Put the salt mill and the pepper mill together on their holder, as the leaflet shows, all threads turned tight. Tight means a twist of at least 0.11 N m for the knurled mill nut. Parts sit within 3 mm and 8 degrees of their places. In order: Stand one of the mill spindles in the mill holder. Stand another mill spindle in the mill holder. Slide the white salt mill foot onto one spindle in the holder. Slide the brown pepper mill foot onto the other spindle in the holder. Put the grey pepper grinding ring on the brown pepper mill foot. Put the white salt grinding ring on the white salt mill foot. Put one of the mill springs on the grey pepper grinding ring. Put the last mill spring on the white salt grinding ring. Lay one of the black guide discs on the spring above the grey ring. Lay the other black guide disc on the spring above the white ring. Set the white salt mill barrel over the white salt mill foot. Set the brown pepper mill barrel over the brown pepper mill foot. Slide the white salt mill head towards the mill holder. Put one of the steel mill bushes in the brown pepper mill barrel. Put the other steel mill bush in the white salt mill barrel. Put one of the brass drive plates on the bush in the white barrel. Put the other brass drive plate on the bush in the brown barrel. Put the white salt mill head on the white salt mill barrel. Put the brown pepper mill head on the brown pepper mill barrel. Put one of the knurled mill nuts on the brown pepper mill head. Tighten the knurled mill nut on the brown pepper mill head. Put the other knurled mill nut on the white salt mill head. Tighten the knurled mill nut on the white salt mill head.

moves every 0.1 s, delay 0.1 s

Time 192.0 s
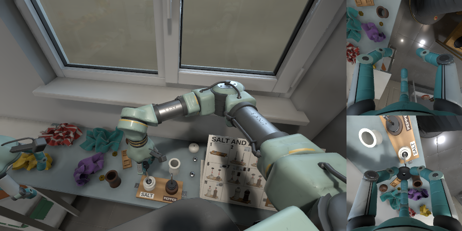C544 R474641325499600500413499450029t500477646i519512646m481511646e542574342 L414593289500600501571500429060t500538647i533481647m467481646e371515237 E479544

R503510497
R501505499
hold
hold
hold
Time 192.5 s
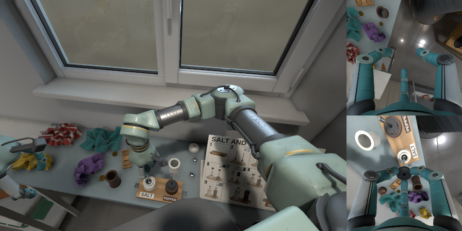C544 R474644324499600499413499450029t500477646i519512646m481511646e542576341 L414593289500600501571500429060t500538647i533481647m467481646e371515237 E479544

R502509499
R502520499
R502537499
R501548499
R501551499
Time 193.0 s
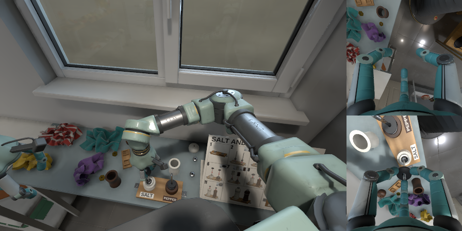C544 R474654324500600499413499450029t500477646i519512646m481511646e542583339 L414593289500600501571500429060t500538647i533481647m467481646e370515237 E479544

R501546499501500500500
R502535499
R502524499
hold
hold
